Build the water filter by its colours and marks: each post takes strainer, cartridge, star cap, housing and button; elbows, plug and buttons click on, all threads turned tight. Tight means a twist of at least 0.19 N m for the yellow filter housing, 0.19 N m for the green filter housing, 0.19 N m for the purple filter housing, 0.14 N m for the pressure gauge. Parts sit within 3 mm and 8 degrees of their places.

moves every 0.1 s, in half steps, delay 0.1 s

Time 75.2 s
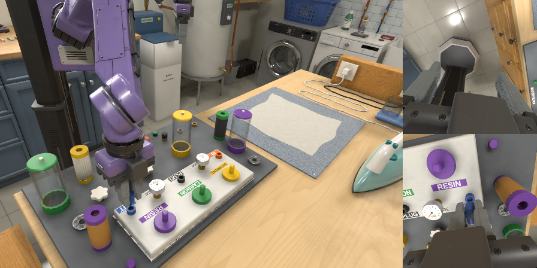C534 R473602342500600500431500428017e451504410 L484564514500600500523500403094e440505585

R500532500
R500534500
R500532500
R500528502
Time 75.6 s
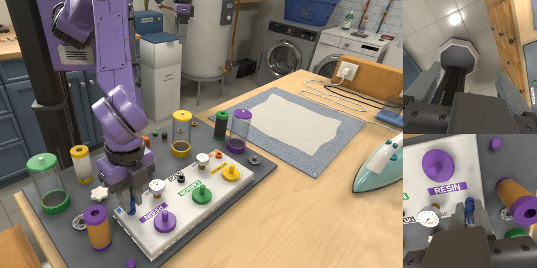C534 R473607342500600500431500428017e451506408 L484564514500600500523500403094e440505585

R500530500
R500532500
hold
hold
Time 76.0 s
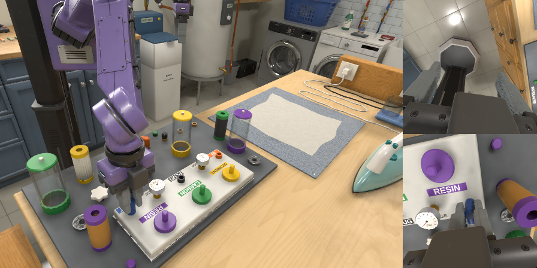C534 R473607342500600499431499427017e452507408 L483564515500600500523499403094e440505585

hold
hold
R500520500
R500510500
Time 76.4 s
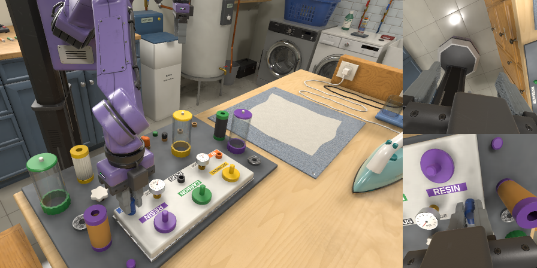C534 R473608342500600499431500427017e452507408 L483564515500600500523500403094e440505585

R500502500
R500496500
R500494500
hold
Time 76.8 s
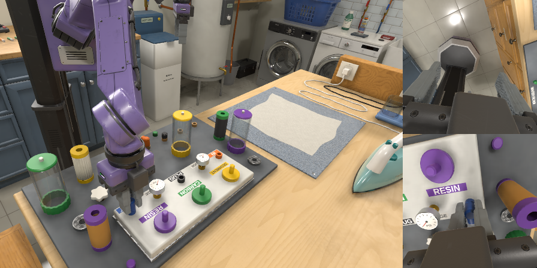C534 R473608342500600500431500427017e451506408 L484564514500600500523500403094e440505585

hold
hold
R500498500500500500500
hold
hold
hold
R500500500
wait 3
R500498500500500500511
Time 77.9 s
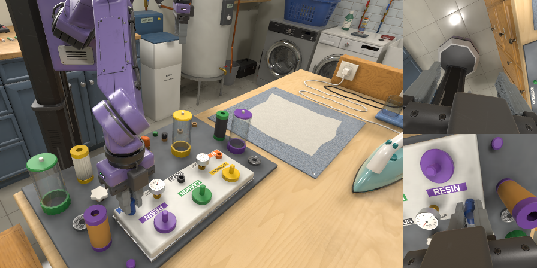C534 R473608342500600500431500427017e451506408 L484564514500600500523500403094e440505585

R500496500
R500494500
hold
R500494502
